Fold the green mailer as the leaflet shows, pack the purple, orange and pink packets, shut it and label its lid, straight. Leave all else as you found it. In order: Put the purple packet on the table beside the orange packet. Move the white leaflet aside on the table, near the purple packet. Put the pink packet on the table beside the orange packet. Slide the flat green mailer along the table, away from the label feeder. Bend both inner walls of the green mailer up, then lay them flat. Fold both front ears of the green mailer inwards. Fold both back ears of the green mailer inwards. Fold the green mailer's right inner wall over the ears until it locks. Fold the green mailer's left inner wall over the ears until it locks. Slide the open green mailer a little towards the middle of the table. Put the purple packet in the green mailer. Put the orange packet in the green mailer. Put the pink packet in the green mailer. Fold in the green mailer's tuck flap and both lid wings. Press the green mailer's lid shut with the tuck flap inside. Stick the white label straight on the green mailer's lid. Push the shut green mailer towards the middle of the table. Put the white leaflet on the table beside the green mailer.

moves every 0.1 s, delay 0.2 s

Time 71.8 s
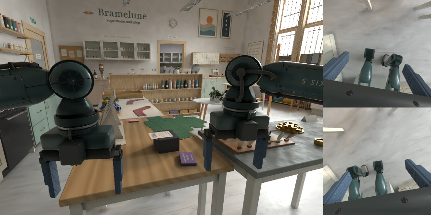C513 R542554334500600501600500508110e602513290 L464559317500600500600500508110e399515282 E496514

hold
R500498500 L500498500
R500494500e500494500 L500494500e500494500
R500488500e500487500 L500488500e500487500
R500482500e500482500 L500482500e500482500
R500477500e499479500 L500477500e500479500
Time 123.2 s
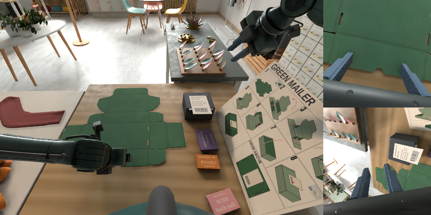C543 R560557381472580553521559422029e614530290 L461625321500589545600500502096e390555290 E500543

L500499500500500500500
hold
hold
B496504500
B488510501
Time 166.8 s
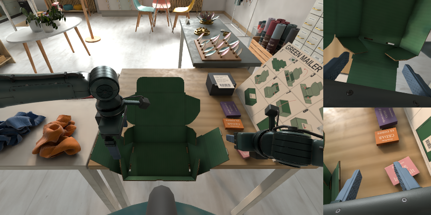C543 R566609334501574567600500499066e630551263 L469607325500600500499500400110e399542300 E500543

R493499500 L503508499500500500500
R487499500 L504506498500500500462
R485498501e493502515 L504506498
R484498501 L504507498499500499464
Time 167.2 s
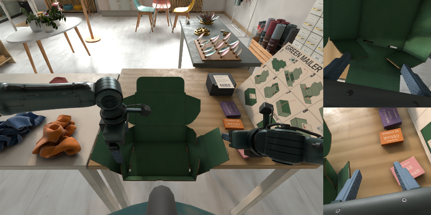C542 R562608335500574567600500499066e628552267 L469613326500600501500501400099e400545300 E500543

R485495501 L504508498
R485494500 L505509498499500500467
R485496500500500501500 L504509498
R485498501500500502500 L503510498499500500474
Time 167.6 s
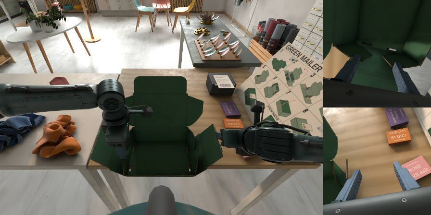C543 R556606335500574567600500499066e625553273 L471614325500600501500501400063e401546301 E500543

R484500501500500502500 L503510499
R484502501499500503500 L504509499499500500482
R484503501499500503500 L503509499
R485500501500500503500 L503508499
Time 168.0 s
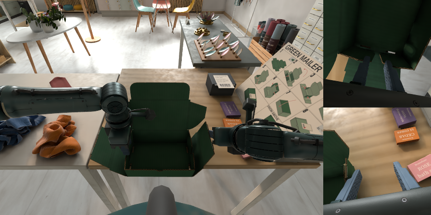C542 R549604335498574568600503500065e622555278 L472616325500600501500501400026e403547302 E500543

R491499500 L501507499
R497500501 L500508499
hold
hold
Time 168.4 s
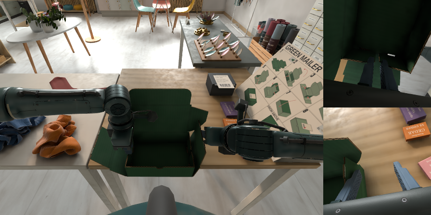C542 R543605335495574567600507500066e619557281 L474617325500600501500501400014e404548302 E500543

hold
hold
R500501501
hold
R500501501
R500501501
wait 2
R486501501500500503500e493502509
R471501501500500506500e484508517
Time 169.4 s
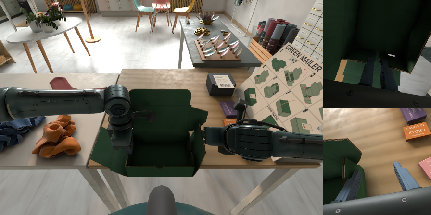C542 R543605335495574567600507500066e619557281 L474618325500600501500501400014e404548302 E500543

R466502501500500507500e480512518
R468505501500500508500e481511515
R471513500500500510500
R474521500500500510495
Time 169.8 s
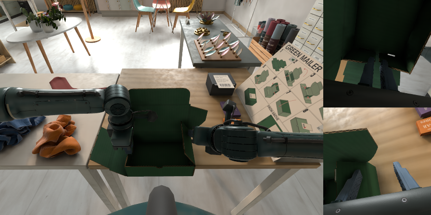C542 R532606335489573567599515499065e613560287 L474617325500600501500501400014e404548302 E500543

R479520500500499506500
R484515500500499501494
R491514500499500495500
R496517500499500490491
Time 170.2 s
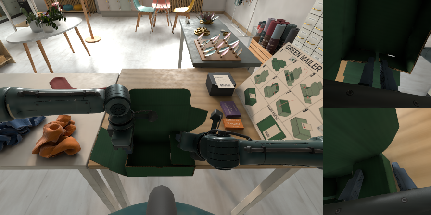C542 R522613335481571568597526500056e607567289 L474617325500600501500501400014e404548302 E500543

R501518501500500486500
R502519500499499484470e481504512 L499508499499500500500
R508516500499499488500e490499507
R510512500499499494467e501499500
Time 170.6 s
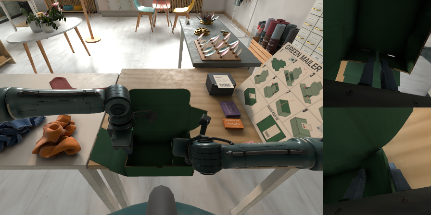C542 R521619335494573568600509499044e600571293 L474617325500600501500501400014e404548302 E500543

R508508500 L498507499e500500500
R505504501 Le500500500
R505503501
R506503501499501498490
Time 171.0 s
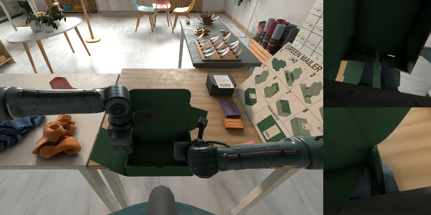C542 R524622335499573568600502500022e599570295 L474618325500600501500501400014e404548302 E500543

R505502501499501497490
R505502501498501497490
hold
R505502501499501497500
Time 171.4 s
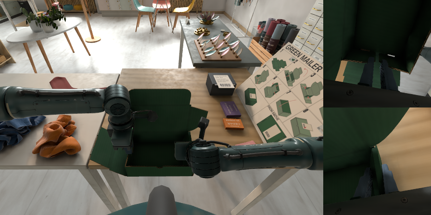C542 R524621335498573568600502500021e600570294 L474617325500600501500501400014e404548302 E500543

hold
hold
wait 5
R505502501499501500500 L499505499
R505501501499501503500 L499503499
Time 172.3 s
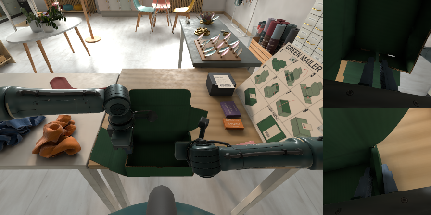C542 R524621335498574567600503500020e600570294 L474617325500600501499501400014e404548302 E500543

R505501501499501504500 L499503499
R504500501500501505491 L499503499
R503500501500500503491
R502500501500500500492
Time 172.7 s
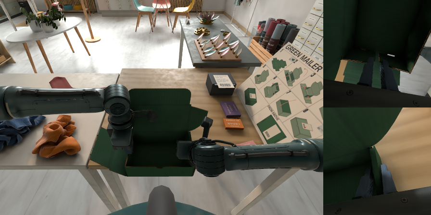C543 R525621335494574567600509500017e602570292 L474617325500600500500500400015e404547302 E500543

R502500501500500499492
R502500501500500499492
hold
hold
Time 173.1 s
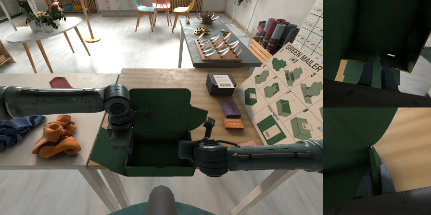C543 R525621335492574567599511500015e604570291 L474617325500600500500500400015e404547302 E500543

R499503501498500497509
R497505501495500495514
R495507500494500494500
R496505500494499494500
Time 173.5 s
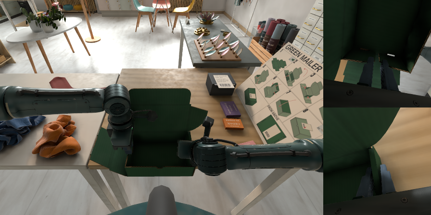C542 R525622335494575565600508500019e603570292 L474617325500600500500500400016e404547302 E500543

R498506500494499494500
R500506500493500495500
R501507499493500495500
R501507499494500496490
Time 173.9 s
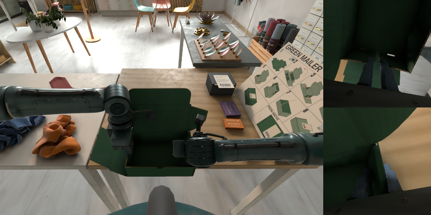C543 R523624335500581558600500500029e598570295 L474617325500600500500500400016e404547302 E500543

R502505500496500498500
R503502500498500501490
R503501500499500502490
R503501500499501501490
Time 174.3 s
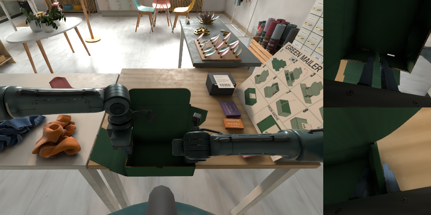C543 R524626335503585552600496501023e596569297 L474617325500600500500500400015e404547302 E500543

R502501500500501501491e502497500
R502500500500500500492
R501500500499500500493
hold
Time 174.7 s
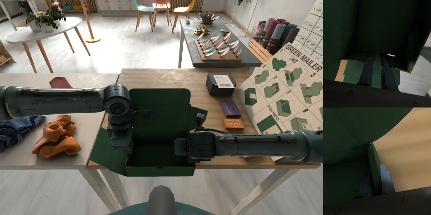C543 R525626334500585552600500500013e599569295 L474617325500600500500500400016e404547302 E500543

hold
R499500500500500500495
R499500500500500500495
R499500500500500500495
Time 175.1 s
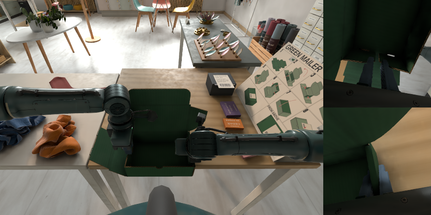C543 R525626334500586551600500500009e599568295 L474617325500600500500500400016e404547302 E500543

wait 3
R499501510 L500503509
R499501520 L500503518
R500501524 L500503523
R500501522501501500500 L500503521
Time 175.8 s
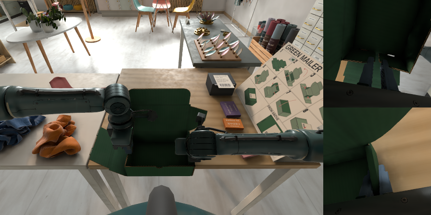C542 R525626336500586551600500500009e599568296 L474617326500600500500500400016e404547303 E500543

R500501514505501500500 L499503513
R499502507511500500500
R499503504514500500500
R498505503513501500510e498508497
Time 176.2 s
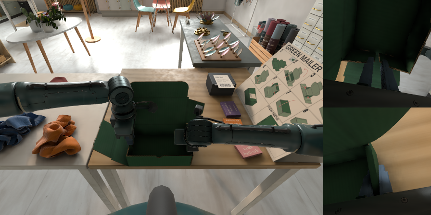C543 R525626344500585553600500500009e597567297 L474617334500600500500500400016e407548304 E500543

R498510501509501500504
R499514499
R499519498 L500503501
R500522498
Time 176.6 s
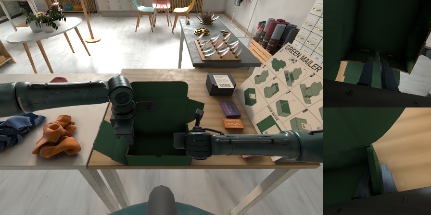C542 R525625346500575566600500500018e597570296 L474618334500600500500500400016e407548304 E500543

R500522498
hold
hold
R500518499 L499501501499500500512
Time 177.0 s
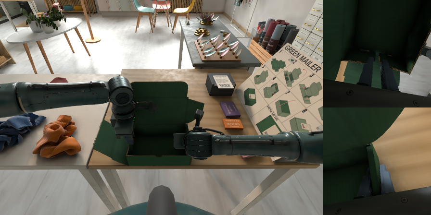C542 R525626346499576565600501501013e597570296 L474618335500600501500501400016e407548305 E500543

R500505499 L500490501
R500493500 L500477501500500500524
R500490500 L500469500
L498468499501498499509e494482498
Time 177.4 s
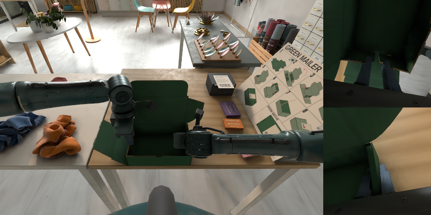C543 R525626345499577563600501501013e598570296 L474616334500600500500500400028e407547304 E500543

Re499497502 L488477502504487495500e479487488
R500500501501500500487 L476485506509475490506e464496476
L470488507511470488500e459500469
L469489506512469488505e463500467
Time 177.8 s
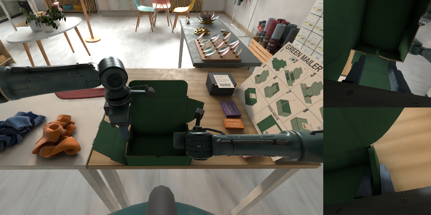C543 R524623345500575567600500500013e597569296 L471603335503600503508503400045e402541302 E500543

L470489506512469488500
L469489507511470488504
L468493507511470488500
L468496507512469488500
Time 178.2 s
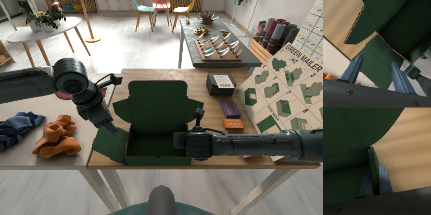C543 R525624345500575567600500500009e597569296 L458598337514596526554514417057e385541287 E500543

L468501506512469488500
L467505506512469488504
L467508506511469488500
L470512506511470489500
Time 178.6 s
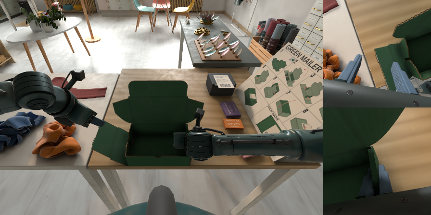C543 R525624345500575567600500500009e597569296 L444596340513586549587513453061e375543272 E500543

L483526505508478492500
L497538502505486495500e504514507
L503528501
L501509501501498499500
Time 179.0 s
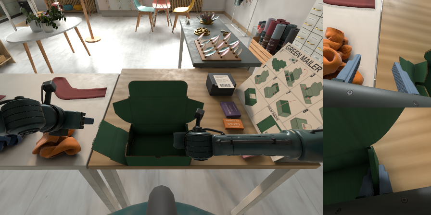C543 R525624345500575567600500500009e597569296 L432603343502576565600502494065e372547264 E500543

hold
hold
L516496500
L531491500
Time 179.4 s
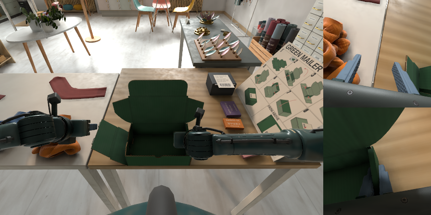C543 R525623345500575567600500500009e598568296 L433609343500574567600500500065e373549266 E500543

L538490500500500499500
R499500500 L541495499499500497500
L542501499499500494500
L542503499500501492500e520510524
